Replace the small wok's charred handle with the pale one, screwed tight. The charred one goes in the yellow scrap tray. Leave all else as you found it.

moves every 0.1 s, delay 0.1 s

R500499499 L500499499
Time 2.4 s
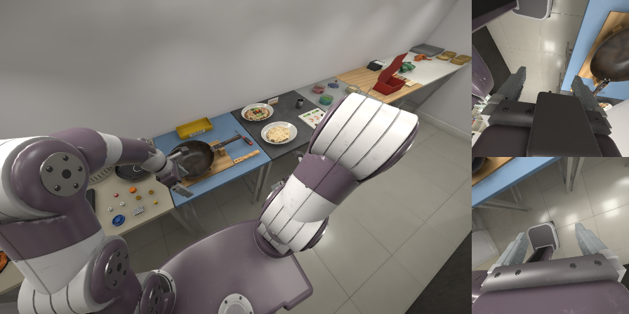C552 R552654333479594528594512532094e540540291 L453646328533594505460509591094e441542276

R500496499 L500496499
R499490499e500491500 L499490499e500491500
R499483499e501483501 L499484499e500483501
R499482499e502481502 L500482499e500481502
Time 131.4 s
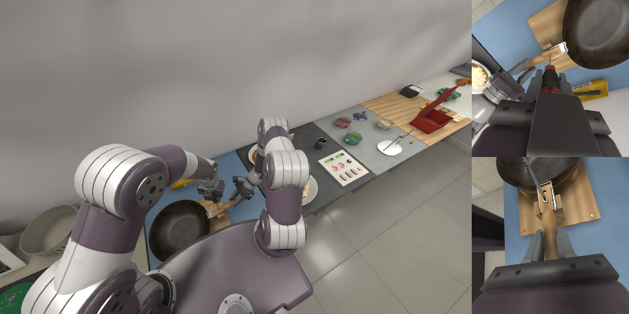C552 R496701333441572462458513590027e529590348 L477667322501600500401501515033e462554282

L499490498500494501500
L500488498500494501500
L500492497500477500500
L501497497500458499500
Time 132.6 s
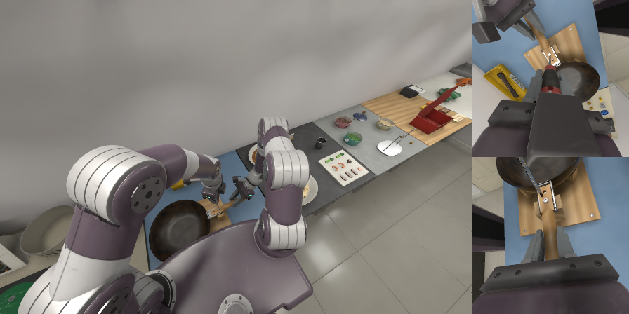C552 R496701333442572462458513590027e530590348 L479663322500600500487500401033e462552280

L500499500500447500500
L500499501500447499500
L500499501500447499500
L499500500500446500500
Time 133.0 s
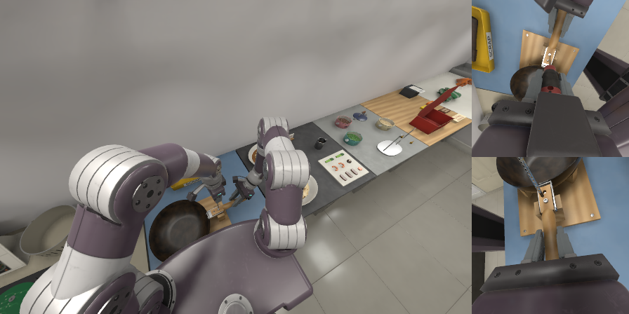C552 R496701333442572462458513590027e530590348 L480663323500600500563500422033e462552281

L499500500500446500500
L499499501500450499500
L499498500500469499500
L499499499500489500500
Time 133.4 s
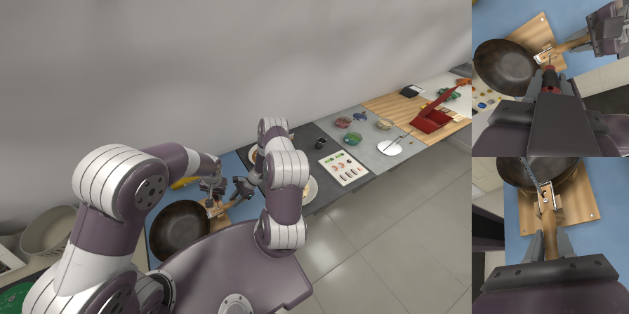C552 R496701333442572462458513590027e530590348 L480664324500600500599500489033e462553281

L499504498
L499509498500503500500
L500509498501518500500
L501506498501534500500
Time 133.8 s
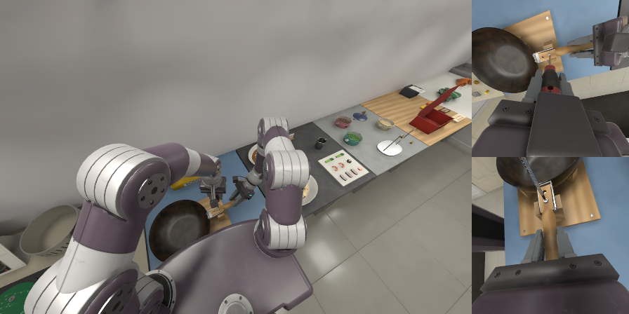C552 R496701333442572462458513590027e530590348 L479666324500600500600500498033e463554283

L500504496500542500500
L500504496500544500500
L499504495500545500500
L499504495499542500500
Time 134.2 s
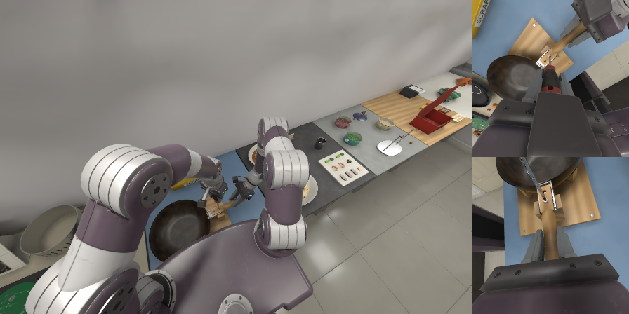C552 R496701333441572462458513590027e530590348 L480667323500600501583500444033e463554283

L498504496499526500500
L498504496499510500500
hold
hold
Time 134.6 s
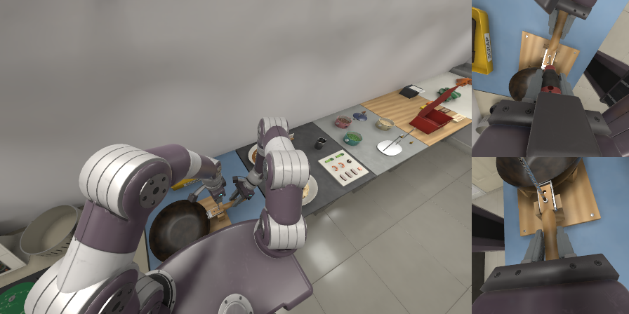C552 R496701333442572462458513590027e530590348 L480666323501600501555500416033e463554282

L499504496499518501500
L498504495500537501500
L497504495500544501500
L497504495499544501500
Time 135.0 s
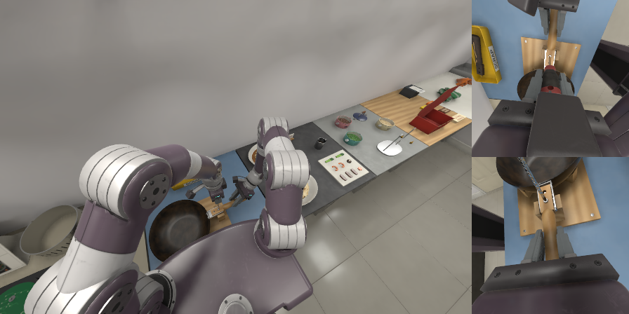C552 R496701333442572462458513590027e530590348 L480666323500600501531501405033e463554282

L497504496499545501500
L496504496499545501500
L496504496500544501500
L496504496500544501500
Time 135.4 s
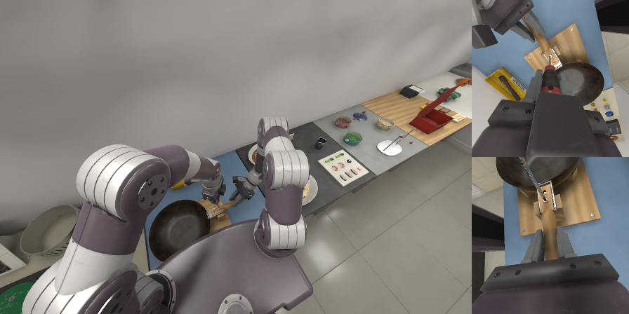C552 R496701333442572462458513590027e530590348 L479666322501600501466501406033e462554282

L496504497499545502500
L496504497499542502500
L496504497500526501500
L496504497500510501500
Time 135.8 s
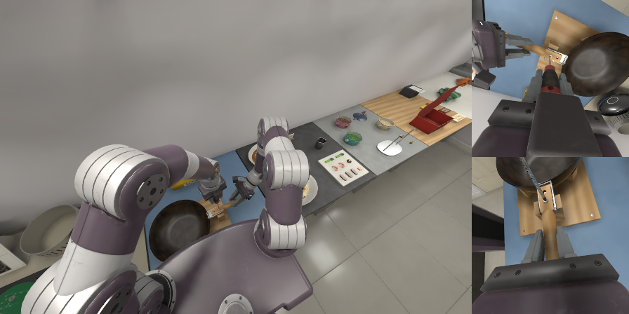C552 R496701333442572462458513590027e529590348 L479666322501600500416501445033e462554282

hold
L498504497
L498504497499503502500
L497504497499519502500
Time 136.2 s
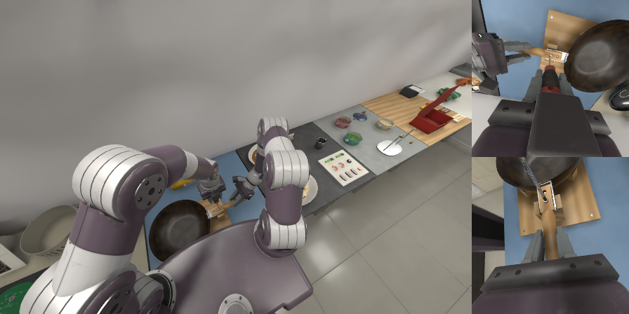C552 R496701333442572462458513590027e529590348 L478666322502600501412502453033e462554282

L496504498500535502500
L496504498500543501500
L497504499500542501500
L498504498500527501500
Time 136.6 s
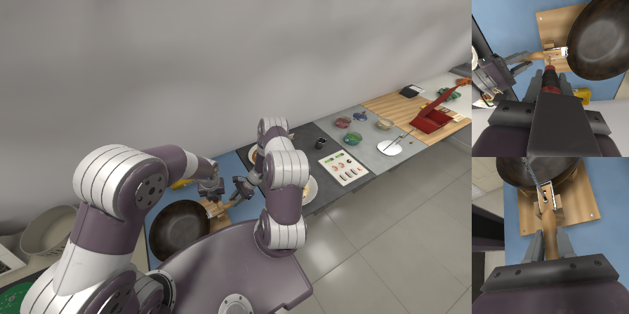C552 R496701333442572462458513590027e529590348 L478666322501600500400501494033e462554282

L499502499
L498501498500503501500
hold
hold
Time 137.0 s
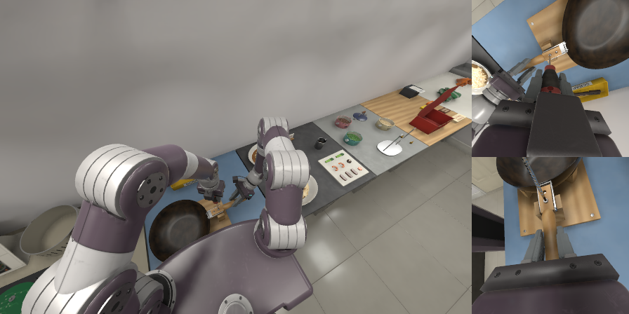C552 R496701333441572462458513590027e530590348 L477667322501600500401501516033e462554283

L499500497500491501500
L499498497500482501500
L499493497500484501500
L499488498500492500500
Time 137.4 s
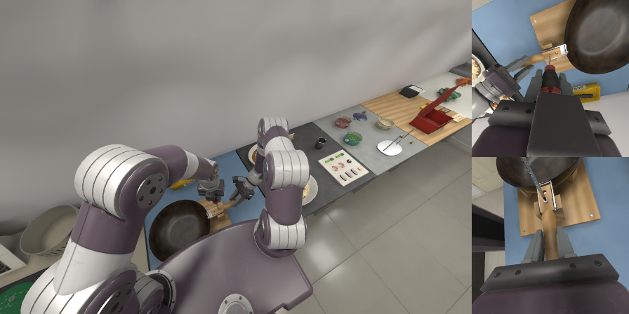C552 R496701333441572462458513590027e530590348 L478667322500600500400500500033e462554282

L499490498500497500500
hold
hold
L500499499
hold
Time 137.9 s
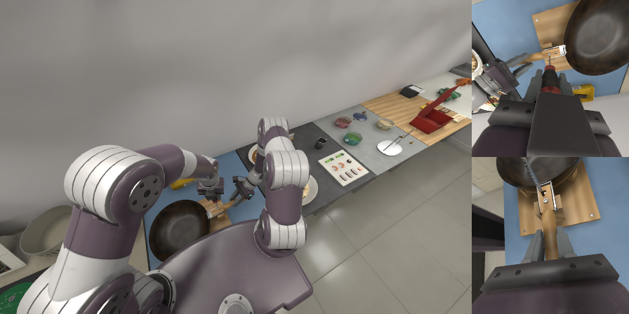C552 R496701333442572462458513590027e530590348 L477664322500600500400500495033e461552280

hold
R499499499500500500533 L500488498
R500496500 L499479498500499499500
R503484502 L499484498498494497500
R508471503501501500500 L499493499497488495500
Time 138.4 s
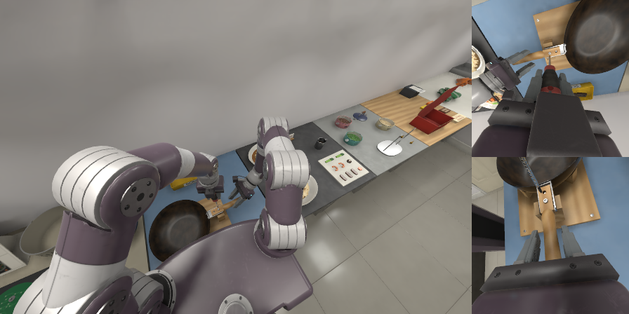C552 R496701333442572462458513590058e530590347 L477659322501600500400501495033e460550278

R513464507502502499500 L499496500496482493500
R516463510504504499500 L499495500495477490500
R518464512505505498500 L499495501494474489500
R519466513506506498500 L498495501494473488500
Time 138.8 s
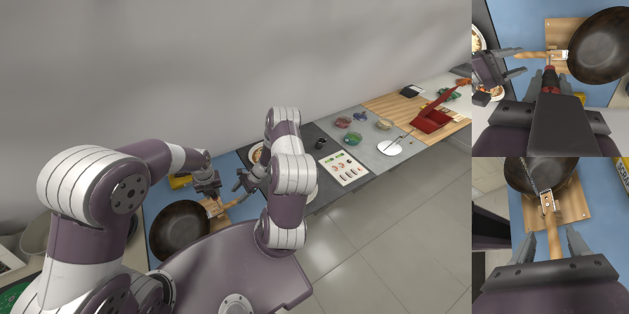C552 R501687337441574467461510592060e535576342 L477657322512599496405510469033e457550278

R516465513506505498500 L498495502494473488500
R510466511506504499500 L498495502494473488500
R502472507505501499500 L498497502494472488500
R496479503503499499500 L499498502494472488500
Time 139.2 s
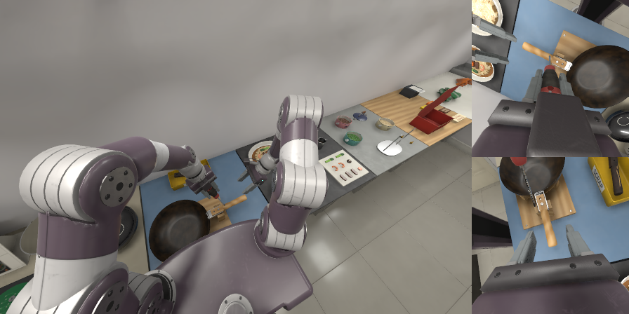C552 R508672343440578479469502595060e539561331 L477655324531595496429520433033e452550279

R491484501502498500500 L499500503494473488500
R489487500502497500500 L498501504494473488500
R487488498502497500500 L498502504493472488500
R486489497502497501500 L498503503493472488500
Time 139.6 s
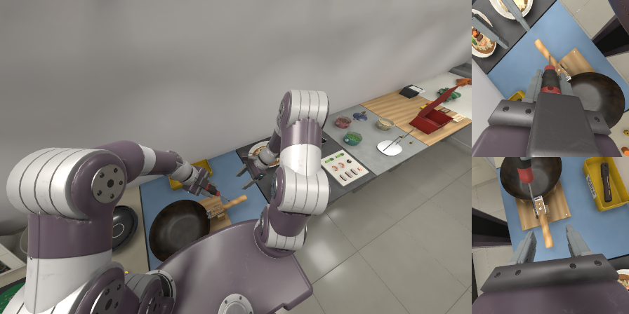C552 R506664344442579481467499594060e536556326 L477656326548588504467522408033e447551279

R486491497502496501500 L498504504494473488500e492505503
R486492496501496501500 L498505505495473487500e493505504
R485492496501496500500 L498505505494472487500
R485492496501496500500 L497505505494472488500
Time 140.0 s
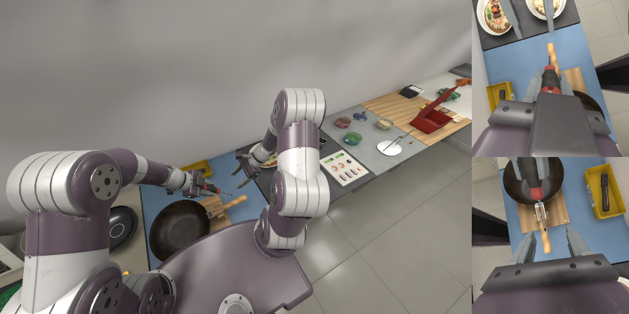C552 R499661344442579479462496592060e532553323 L476658328559579519512515402033e444553281

R485491496501496501500 L496504504494475489500
R485491496501496501500 L497503503495478490500
R485492496501496501500 L498502502497483493500
R485494496501496501497 L498502501498488495500
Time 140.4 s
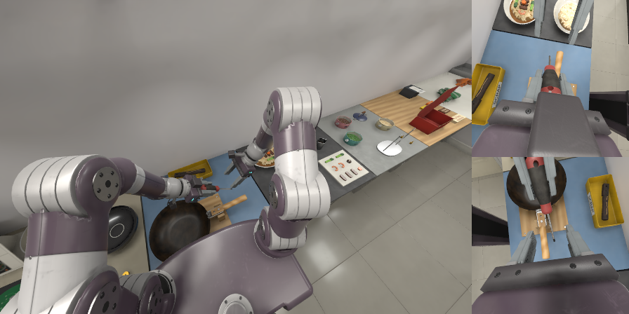C552 R493657342444579477456495590060e529551321 L475661330561571536549501413033e442556280

R483499495501496501500
R481504493500497501497
R481512491499498502500 L500499499500500500500
R482519490498499502496
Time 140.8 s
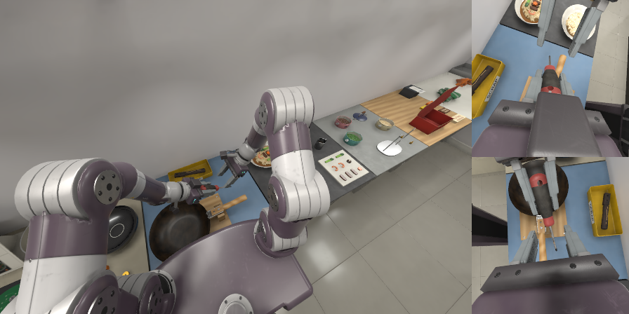C552 R485657341444579474451494587054e524552320 L474662331559569541559498419033e442557280

R484521490498499502500
R486518491
R492510494
R498503497500500500460
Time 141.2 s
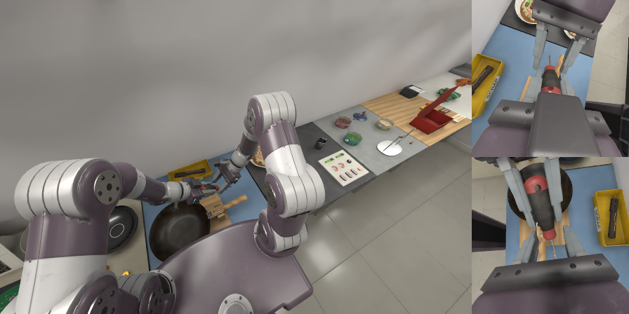C552 R478666337443577471449495586050e519558325 L474662331559569541559497419033e442557280

R500499498500500500460
R500499500500500501473
hold
hold
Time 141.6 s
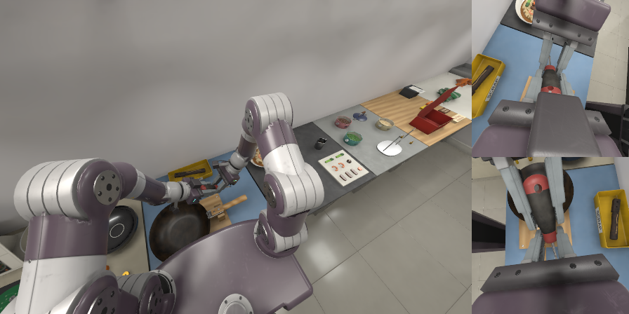C552 R477667336443577471449495586027e519559326 L474661331559569541559498419033e442557280

hold
hold
L501499498500500499527
hold
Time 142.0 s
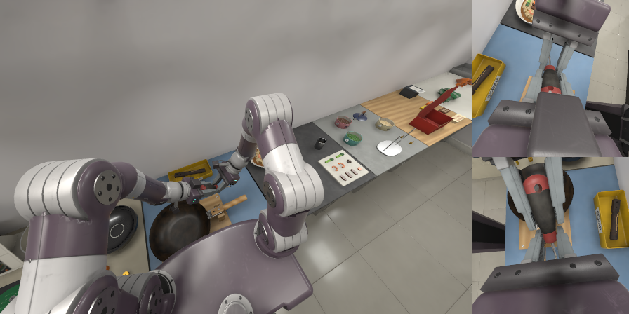C552 R477667336443576471449495586027e519559326 L474662331559569541559498419033e443557280

hold
hold
L494493495500500500512
L485482488
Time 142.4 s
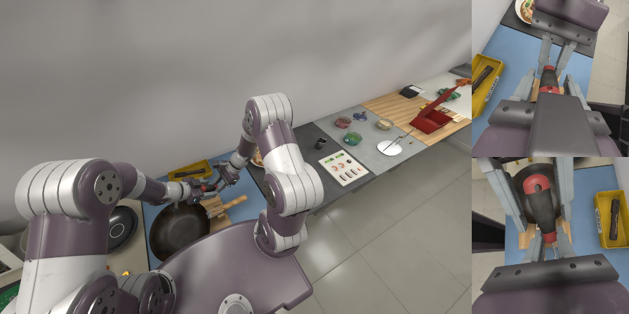C552 R477667336442576471449495586027e519559326 L474661331559569541559497419071e442557280

L478474483500501500514
L473470480
L474471481499500501508
L478475484499500501500
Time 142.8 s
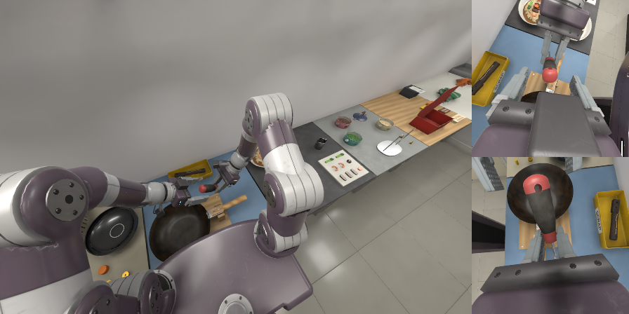C552 R477667336442576471449495586027e519559326 L464650324560569541559497419094e439550270

R504500501501497500500e500500499 L486483489e497488487
R510501503503491500500e502502504 L494493495e498494496
R516503506505485500500e502501503 Le499498501
R522505509506478499500e504505512 Le500500500
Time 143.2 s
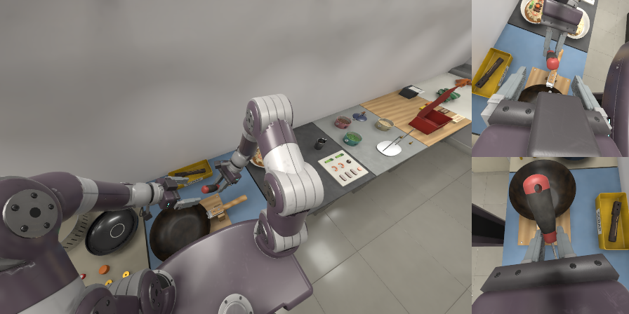C552 R480668338445577468442492581027e519560327 L459645321559569541559497419094e438545264

R528507510507473499500 L501499499
R531508511508471500500
R532508512509469500500
R532507513509468499500
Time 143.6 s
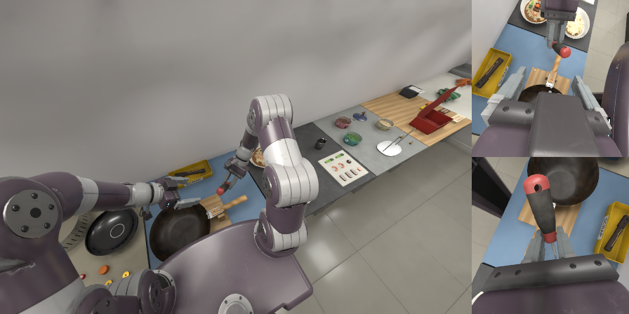C552 R492671342460581458415484550027e521563332 L459645321559569541559497419094e438545263

R532509513509469499500
R533511514510469499500
R533518514510468499500
R532528514509468499500
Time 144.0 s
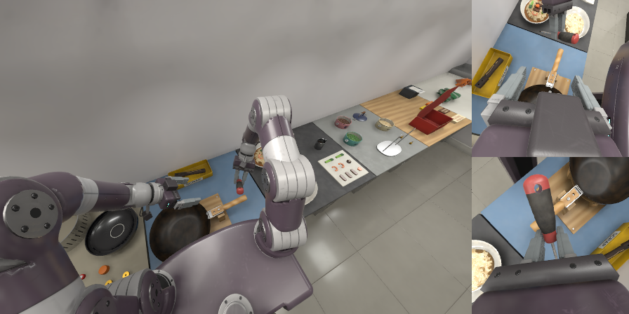C552 R506676349481588456402480504027e523566337 L459645321559569541559497419094e438545263

R532538514509468499500
R531545515510469500500
R525548513512475500500
R516549510515484500500
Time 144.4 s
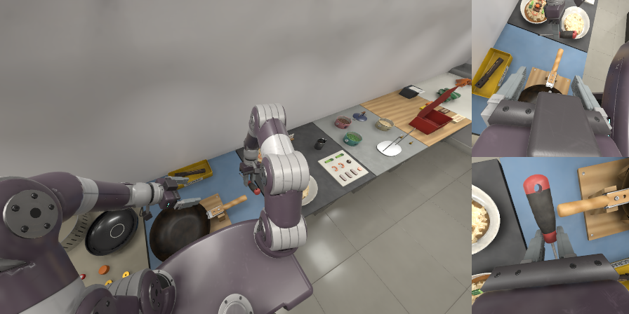C552 R519694355499593463411483458027e523576344 L459645321559569541559497419094e438545263

R507547507518491500500
R501545504519496501500
R499541503518499502500
R499535503516500502500
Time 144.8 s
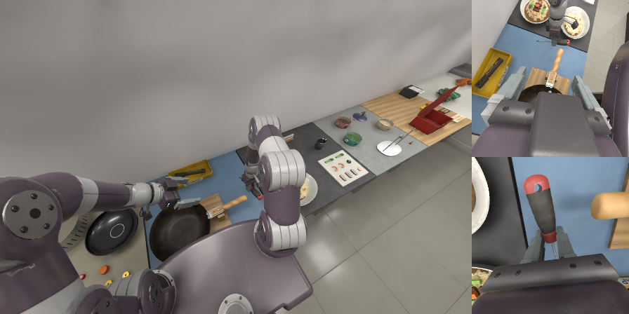C552 R522714358502599487417494445027e523588347 L459645320559569541559497419094e438545263

R499527502511501502500
R499520500e500519499
R500512499502500500523e501513496 Le499500501
R500504498e501506495
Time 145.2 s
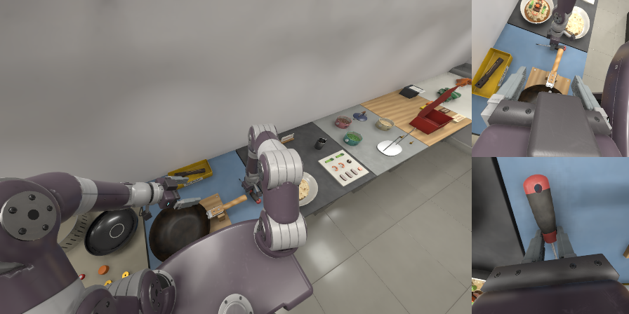C552 R522725359500600499416500445031e523597348 L459644320559569541559497419094e438544262

hold
hold
hold
hold
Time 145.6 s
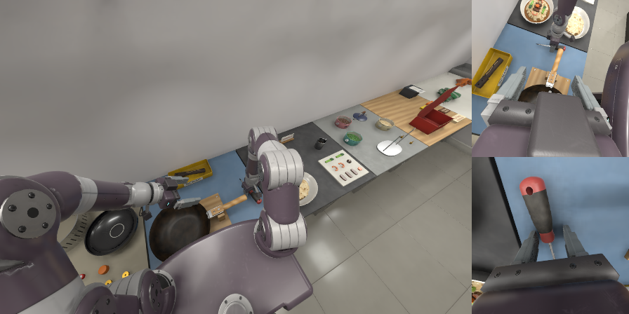C552 R522726359500600500417500445050e523599347 L459644321559569541559497419094e438545263

hold
hold
R500499499
hold
L501499499
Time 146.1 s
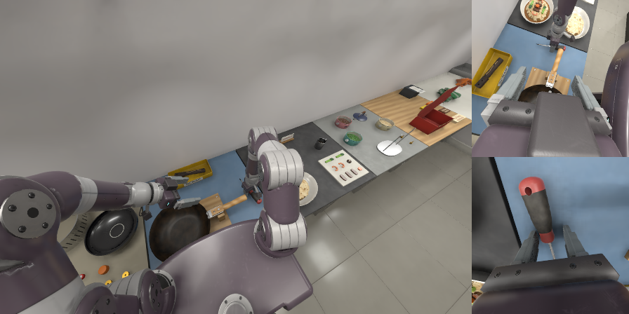C552 R522726359500600500416500445050e523599346 L459644321559569541559497419094e438545263

hold
hold
R500483500
R500466502
